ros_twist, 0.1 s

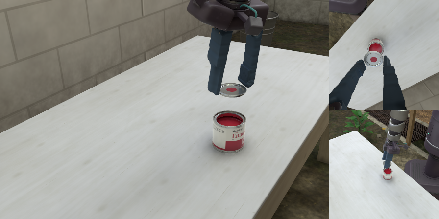R 431 332 149, 14 10 -99, -27 96 6, 67. Camera -270 554 480, 87 -13 -47, -17 -99 -3

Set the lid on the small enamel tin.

twist: {linear: {x: -0.010, y: 0.009, z: 0.003}, angular: {x: 0.00, y: 0.00, z: 0.00}}
gripper: {position: 0.061}
